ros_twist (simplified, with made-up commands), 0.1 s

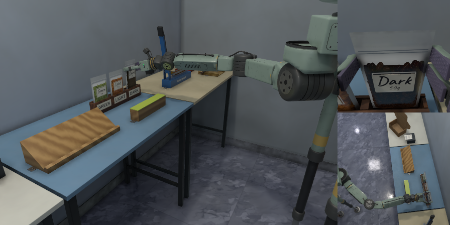R 990 -422 173, 95 -21 -25, -22 -97 -4, 88. Base. Camera 377 769 484, 29 -87 -40, -95 -32 0

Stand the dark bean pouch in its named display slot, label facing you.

twist: {linear: {x: 0.005, y: -0.003, z: -0.077}, angular: {x: 0.00, y: 0.00, z: 0.00}}
gripper: {position: 0.086}
cmd_vel: {linear: {x: 0.000, y: 0.000}, angular: {z: 0.00}}
